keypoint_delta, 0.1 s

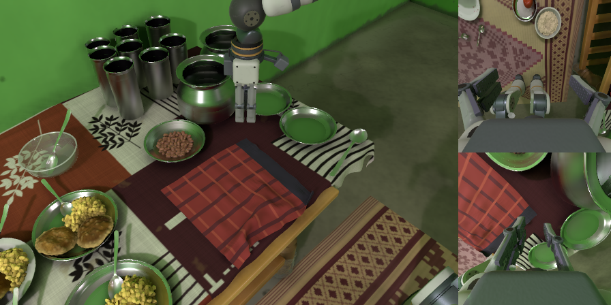R 29 509 628, 0 100 0, 9 0 100, 34. L 212 482 77, 0 100 0, -60 0 80, 120. Camera 612, -1 72 69, 100 2 0

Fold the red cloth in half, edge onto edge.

R501528498500500502500499502 L500500500
